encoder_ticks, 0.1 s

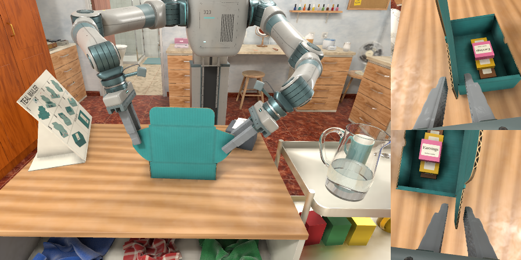R joints 85 48 -93 74 101 -73 -58, 705 -354 162, 3 26 -97, 99 -14 0, 28. L joints 70 9 -71 47 108 -69 -72, 745 -75 143, -10 -70 -71, -99 14 0, 30. Torso joints 702. Base. Camera 1388 -241 547, -88 9 -47, 10 100 1
3010,2596,984,2896,3199,1212,1385,28,2842,2154,1235,2588,3274,1266,1231,30,702,0,0,2048

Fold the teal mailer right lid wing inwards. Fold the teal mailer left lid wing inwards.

3003,2593,980,2890,3200,1221,1382,28,2837,2149,1235,2581,3271,1272,1224,30,708,0,0,2048
